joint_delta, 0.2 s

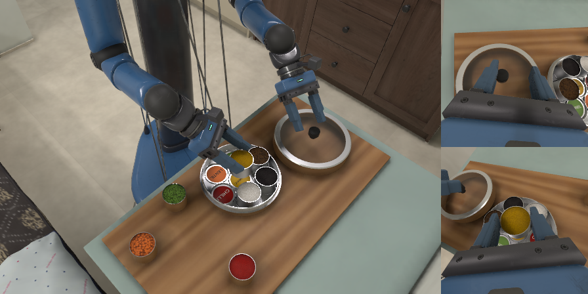R joints -6 -12 123 34 -69 140, 475 -60 901, 56 58 -59, 72 -70 0, 57. L joints -15 -23 130 -12 -56 -165, 459 156 891, 80 -3 -61, -3 -100 0, 58. Torso joints 650. Camera 897 -353 1613, -53 30 -80, 48 88 1

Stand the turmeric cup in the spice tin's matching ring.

R500501496511493490489 L527486506501506499500
